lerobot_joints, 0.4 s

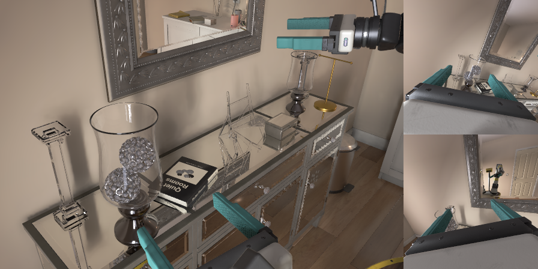R joints 10 -12 -1 124 107 33 47, 610 -165 546, 92 37 -11, 38 -92 13, 110. L joints 67 -13 2 145 92 76 43, 431 331 414, 96 -24 -11, -23 -97 8, 103. Camera 176 563 747, 60 -62 -50, -71 -70 1
{"right_j1.pos": 10.2, "right_j2.pos": -11.7, "right_j3.pos": -1.4, "right_j4.pos": 124.3, "right_j5.pos": 107.4, "right_j6.pos": 33.3, "right_j7.pos": 47.1, "right_grip.pos": 100, "left_j1.pos": 67.2, "left_j2.pos": -12.6, "left_j3.pos": 1.5, "left_j4.pos": 145.4, "left_j5.pos": 92.0, "left_j6.pos": 76.4, "left_j7.pos": 43.4, "left_grip.pos": 94}

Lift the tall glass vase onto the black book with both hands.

{"right_j1.pos": 8.3, "right_j2.pos": -8.3, "right_j3.pos": 5.0, "right_j4.pos": 118.7, "right_j5.pos": 91.9, "right_j6.pos": 20.9, "right_j7.pos": 33.9, "right_grip.pos": 80, "left_j1.pos": 62.3, "left_j2.pos": -15.5, "left_j3.pos": 10.0, "left_j4.pos": 139.3, "left_j5.pos": 91.4, "left_j6.pos": 60.0, "left_j7.pos": 22.1, "left_grip.pos": 80}
